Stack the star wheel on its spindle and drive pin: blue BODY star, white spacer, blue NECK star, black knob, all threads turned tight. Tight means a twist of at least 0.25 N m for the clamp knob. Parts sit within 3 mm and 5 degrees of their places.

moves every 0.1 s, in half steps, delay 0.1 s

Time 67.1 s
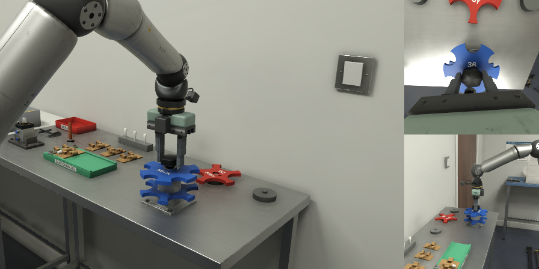C517 R484591483500600500587500451048e452500405

R500500500500500500490
R500500500500506500490
R500500500500534500490
R500500500500564500500
R500500500500590500500
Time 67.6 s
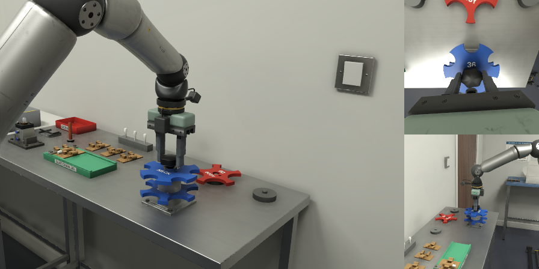C517 R485591483500600500577500436048e451499406

R500500500500608500500
R500500500500616500500
R499500502500618500500
R499500502500618500500
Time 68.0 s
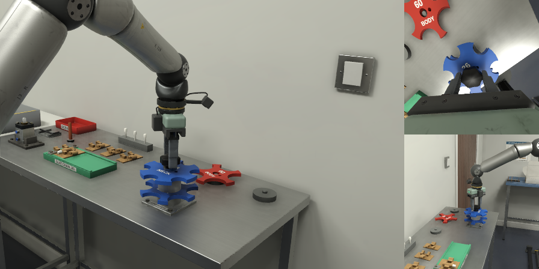C517 R485591483500600500517500401048e447498409

R499500502500616500500
R499500502500616500500
R499500502500618500500
R499500502500618500500
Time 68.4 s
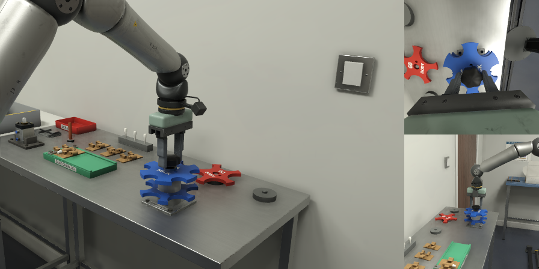C517 R485591483500600500425499434048e441496413

R499500502500618500500
R501500504500618500500
R501500504500618500500
R501500503500616500500
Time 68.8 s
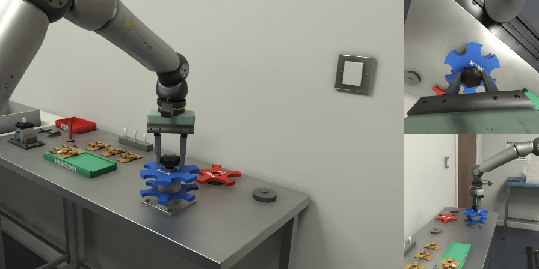C517 R484592483499600500400500506048e437496416

R501500503500616500500
R501500503500618500500
R501500503500618500500
R501500503500618500500
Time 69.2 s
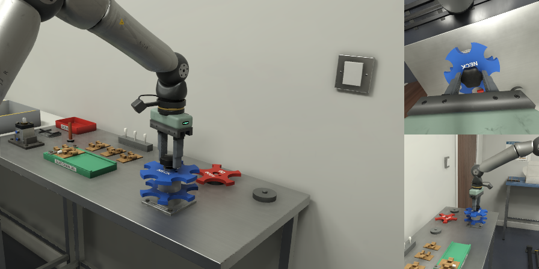C517 R484592483500600500443500582048e433496419

R503500503500618500500
R503500503500616500500
R502500501500616500500
R502500501500618500500
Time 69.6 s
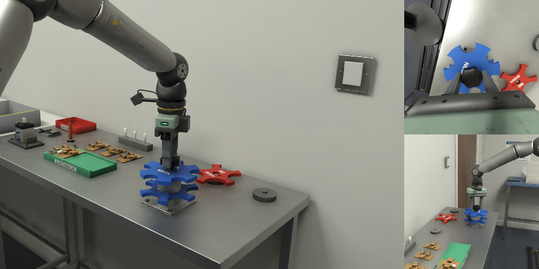C517 R484592483500600500539500592048e427496423

R502500501500618500500
R502500501500618500500
R502500501500618500500
R502500501500616500500
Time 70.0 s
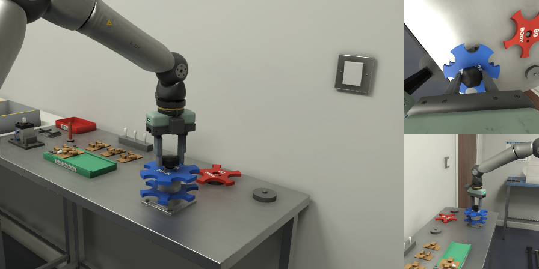C517 R484592483500600500593500537048e424497426

R500500500500614500500
R500500500499600502500
R500500500499580502500
R500500500500546500500
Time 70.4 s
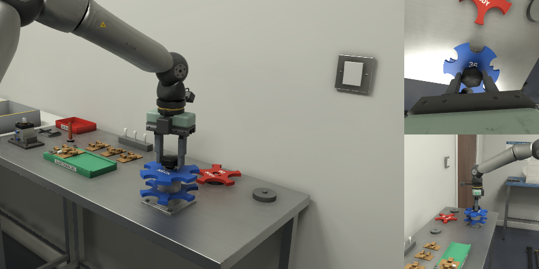C517 R484592483500600500590500456048e419499430

hold
hold
hold
R500500500500500500510
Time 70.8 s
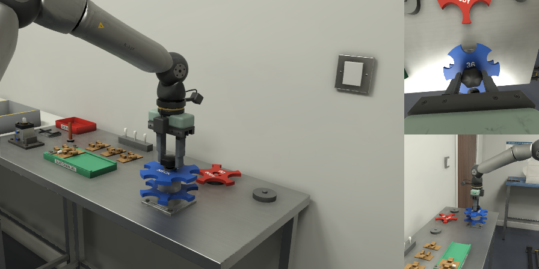C517 R485592483501600500579500439048e418499432

hold
hold
hold
R500500500499482502500
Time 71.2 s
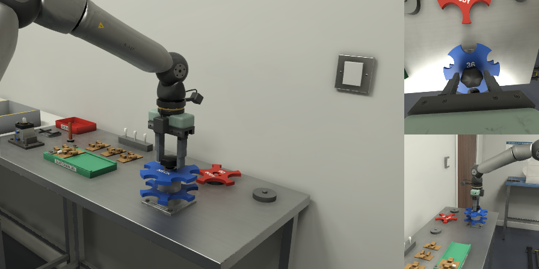C517 R485592483501600500579500439058e418499432

R500500500499452502500
R500500500500422500500
R500500500500398500500
R500500500500386500500
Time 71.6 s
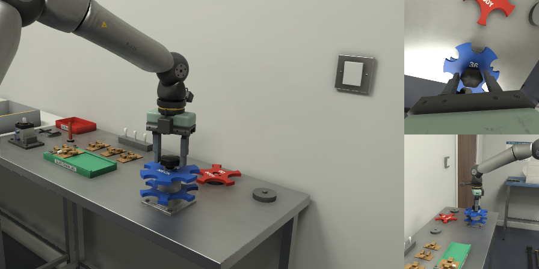C517 R484592483500600500598500479058e420499430

R500500500500382500500
R501500498500384500500
R500500500500384500500
R500500500500382500500
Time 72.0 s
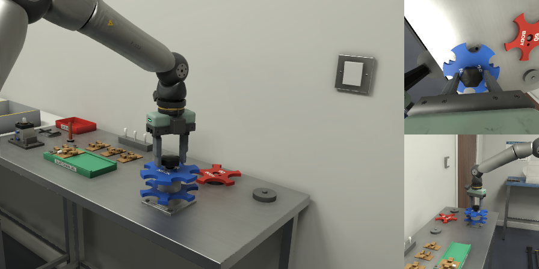C517 R485592483500600500578500562058e425497426

R500500500500382500500
R500500500500382500500
R500500500499384502500
R500500500499384502500
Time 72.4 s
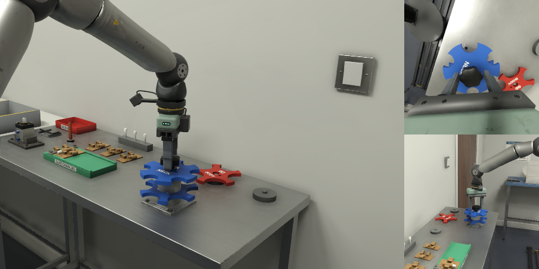C517 R484592483500600500488500599058e430496421

R500500500500382500500
R500500500500382500500
R500500500500382500500
R500500500500384500500
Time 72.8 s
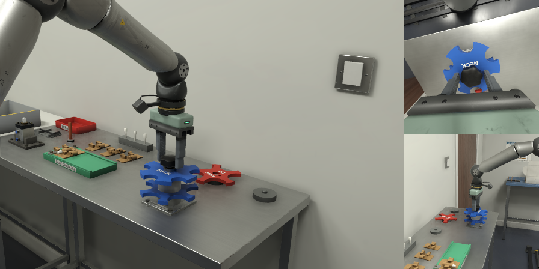C517 R485592483500600500415500552058e435496417

R500500500500384500500
R500500500500382500500
R500500500500382500500
R500500500500384500500
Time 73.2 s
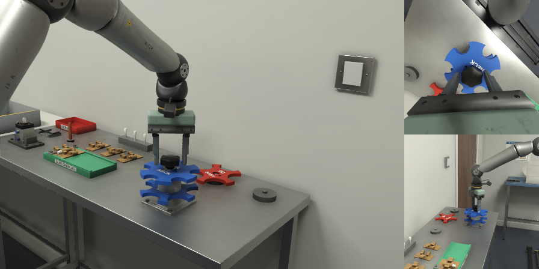C517 R484592483500600500406500466058e439496414

R500502500500384500500
R500500500500382500500
R500500500500382500500
R500500500500382500500
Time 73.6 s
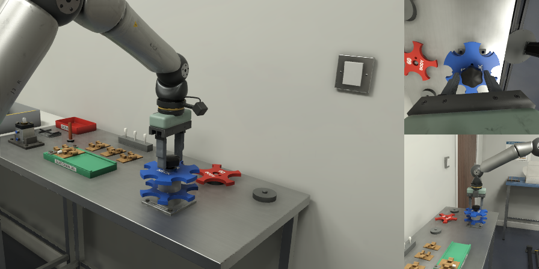C517 R484592483500600500457500409058e443497412

R500500500500384500500
R500500500500384500500
R500500500500382500500e532510479
R500500500500392500500
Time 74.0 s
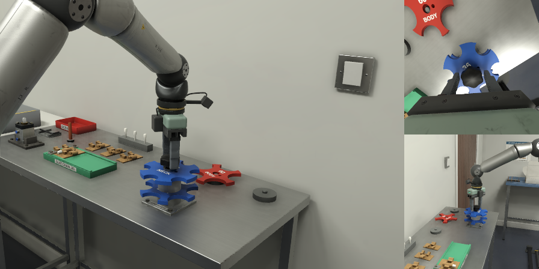C517 R484592483500600500554500416058e450499407

R501500498500410500500
R500500500500438500500
R500500500500472500500
hold
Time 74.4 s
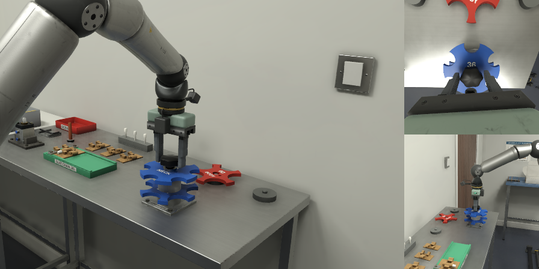C517 R485592483500600500587500450058e453500405

hold
hold
R500500500500500500460
R500500500500500500460
R500500500500502500460
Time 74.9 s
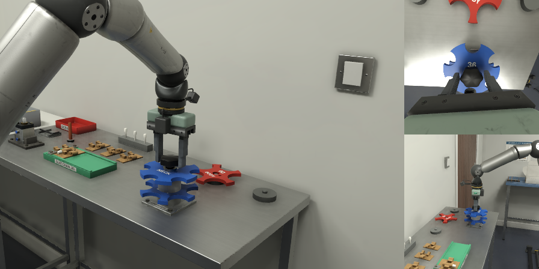C517 R484592483500600500587500451048e453500405

R500500500500502500490
R500500500500524500490
R500502500500566500490
R500502500500594500500
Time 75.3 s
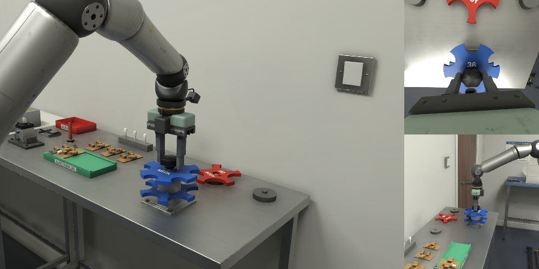C517 R485592483500600500579500438048e452500406

R500502500500602500500
R500502500500602500500
R499502502500602500500
R499502502500604500500
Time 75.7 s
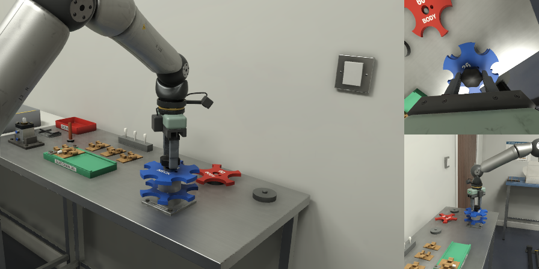C517 R485592483500600500523500403048e448498408

R499502502500604500500
R499502502500604500500
R499502502500604500500
R499502502500602500500
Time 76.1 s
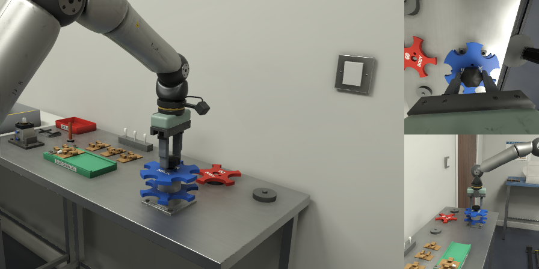C517 R485592483500600500446500416048e443497411

R499502502500602500500
R499502502500604500500
R501502503500604500500
R501502504500604500500
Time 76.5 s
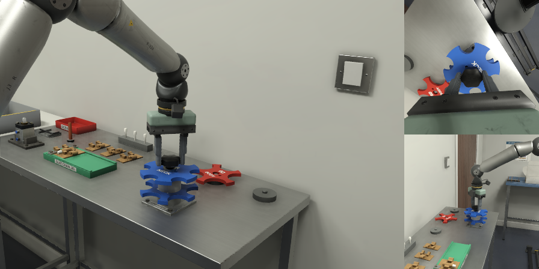C517 R484592483500600500402500479048e439496414

R501502503500602500500
R501502503500602500500
R501502503500604500500
R501502503500604500500
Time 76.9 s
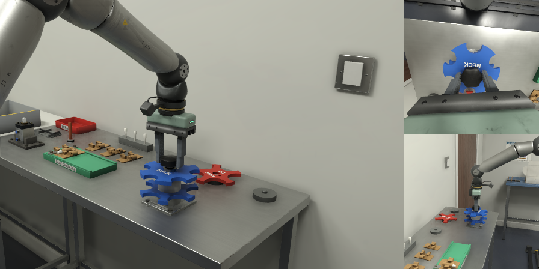C517 R484592483500600500416500555048e435496417

R501502503500604500500
R501502503500604500500
R501502503500602500500
R501502503500604500500
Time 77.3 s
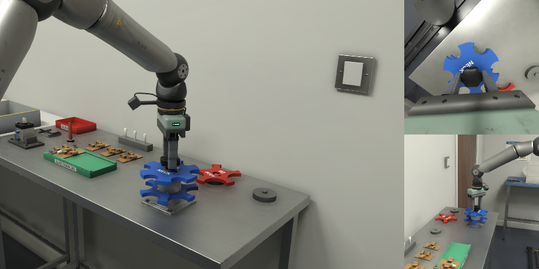C517 R484592483500600500490500600048e430496421

R502502501500604500500
R502502501500604500500
R502502501500604500500
R502502501500602500500
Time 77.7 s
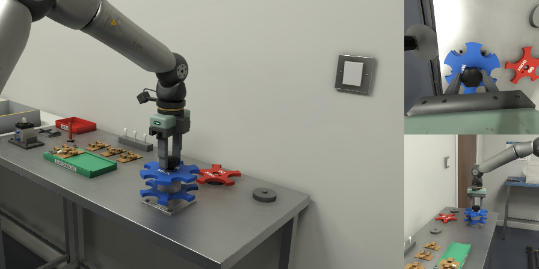C517 R484592483500600500556500583048e427496423

R502502501500602500500
R502502501500594500500
R502502501500574500500
R502502501500560500500
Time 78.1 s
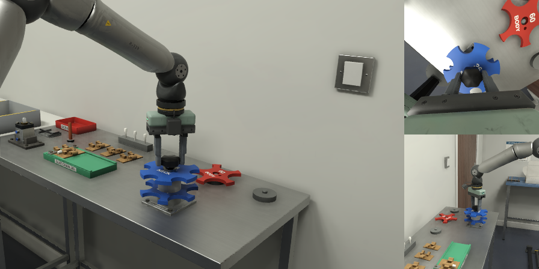C517 R484592483500600500599500515048e422497428

R500502500500558500500
R500502500500558500500
R500502500500558500500
R500502500500560500500
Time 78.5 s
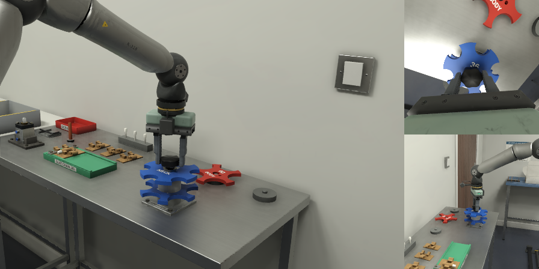C517 R484592483500600500596500473049e420498430

R500502500500560500500
R500500500500546500490
R500500500500524500490
R500500500500510500490
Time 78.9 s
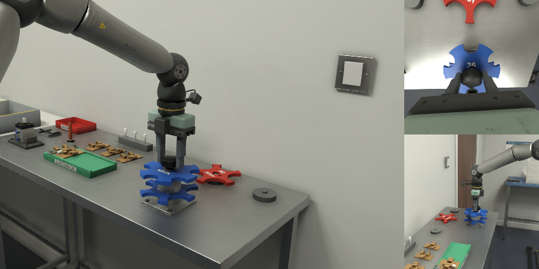C517 R485592483500600500581500441048e419499431

hold
hold
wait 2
R500500500500504500532
hold
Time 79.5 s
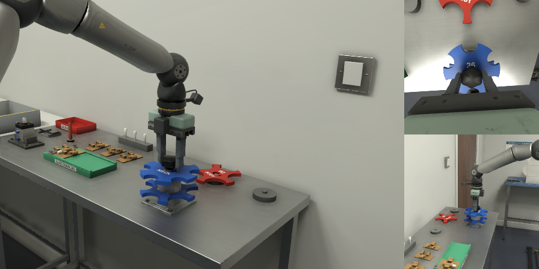C517 R485592483500600500580500440061e419499432

hold
hold
R500488500500500500500
R500466500500498500500
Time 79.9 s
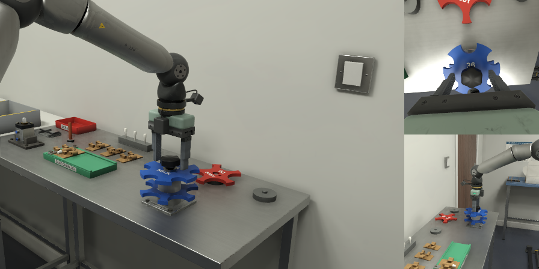C517 R485592483500600500579500439080e418499431

R496444494500494500500
R488432485500490500500
R476438471500486500500
R461458451500482500500
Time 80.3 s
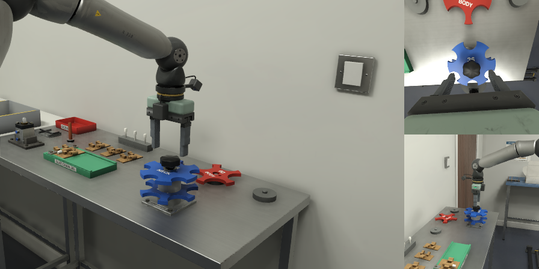C517 R483579481500600500582500443080e415493424

R456476443500480500500
R459486446499482502500
R466492457497486501500
R473494466498492499500
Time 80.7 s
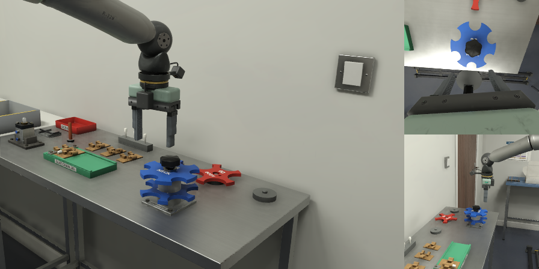C517 R474574469500600500589500455080e411486410

R482496477500496500500
hold
hold
R500500500
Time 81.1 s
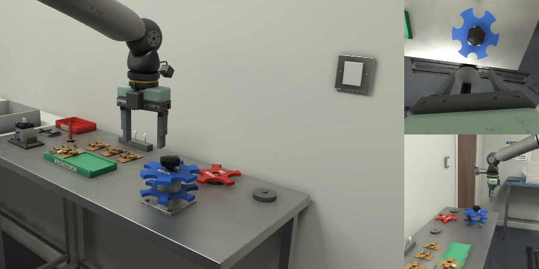C517 R471574466500600500591500458080e410485406

hold
hold
hold
hold
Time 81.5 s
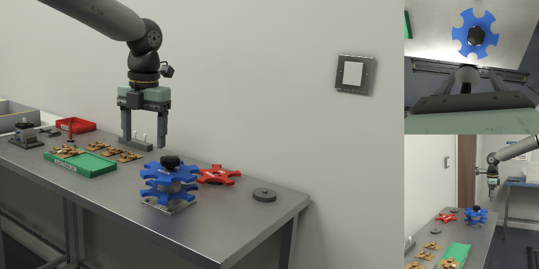C517 R471574465500600500591500458080e410485406

hold
hold
hold
hold
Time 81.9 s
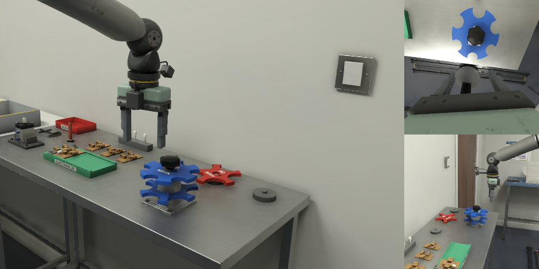C517 R471574465500600500591500458080e410485406

done
